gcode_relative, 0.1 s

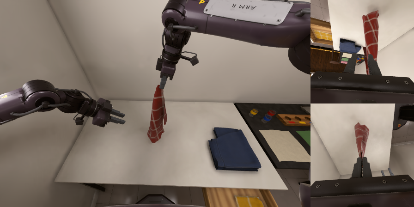R 547 -29 1340, 2 19 -98, -99 10 -1, 2. L 449 159 1221, 19 -65 -74, 97 25 3, 28. Base. Head 0 46. Camera 137 2 1646, 69 0 -72, 0 -100 0

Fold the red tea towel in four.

T1 G91 G1 X0.7 Y0.4 Z4.5 A-1.1 B0.4 C0.8 S3.6
T2 G91 G1 X-3.0 Y0.2 Z-4.7 A-1.6 B0.2 C2.9 S28.0
